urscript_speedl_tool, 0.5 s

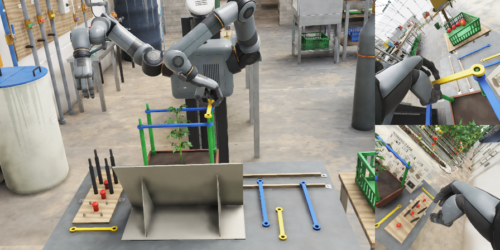R -418 505 1518, 1 100 2, 8 2 -100, 29, tips 17 24 123, 26 70 125, 6 70 124, -13 40 67. L 42 574 1449, 5 100 -1, -98 5 -18, 2, tips 16 -32 107, 25 -56 109, 6 -45 63, -14 -42 57. Base. Camera 910, -3 40 91, 100 8 0

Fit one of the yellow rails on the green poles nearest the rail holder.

speedl(in_tool([0.000, 0.000, 0.000, 0.00, 0.00, 0.00]), a=5) # right
rq_move(176) # right
set_thumb([0.000, 0.000, 0.000]) # right
set_index([0.000, 0.000, 0.000]) # right
set_middle([0.000, 0.000, 0.000]) # right
set_ring([0.000, 0.000, 0.000]) # right
speedl(in_tool([-0.001, 0.000, 0.012, 0.00, 0.00, 0.00]), a=5) # left
rq_move(255) # left
set_thumb([0.001, 0.001, 0.002]) # left
set_index([0.000, 0.000, 0.000]) # left
set_middle([0.000, 0.000, 0.000]) # left
set_ring([0.000, 0.000, 0.000]) # left
set_base([0.000, 0.000, 0.000])
